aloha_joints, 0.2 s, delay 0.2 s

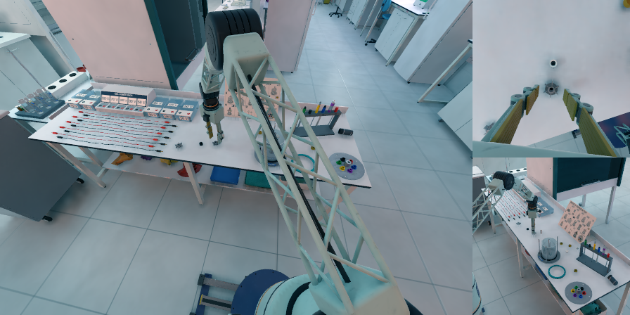R joints -32 64 73 0 43 60, 841 507 64, 0 0 -100, -47 -88 0, 69. Torso joints 242. Base. Camera 55 224 865, 62 11 -78, 18 -98 0
[-0.558, 1.114, 1.278, 0.002, 0.751, 1.049, 0.39, 0.242, 0.000, 0.000, 0.000]

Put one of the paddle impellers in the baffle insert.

[-0.558, 1.134, 1.273, 0.003, 0.736, 1.049, 0.39, 0.241, 0.000, 0.000, 0.000]
